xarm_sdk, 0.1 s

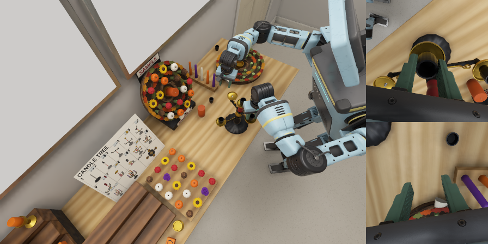R 570 -194 178, 0 1 -100, 90 -44 -1, 44. L 473 67 230, 0 0 -100, 100 3 0, 30. Base. Camera 750 533 1113, 8 -46 -88, -99 3 -11
right.set_servo_cartesian([569.8, -194.1, 178.0, -179.6, -0.2, 64.1])
right.set_gripper_position(342)
left.set_servo_cartesian([473.3, 66.6, 229.5, 180.0, -0.2, 91.6])
left.set_gripper_position(229)
base.move(0.0, 0.0, 0.0)

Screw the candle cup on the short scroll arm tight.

right.set_servo_cartesian([569.7, -194.1, 178.1, -179.6, -0.2, 64.1])
left.set_servo_cartesian([473.2, 66.6, 229.6, 180.0, -0.2, 64.1])
left.set_gripper_position(2)
base.move(0.1, 0.2, 0.0)
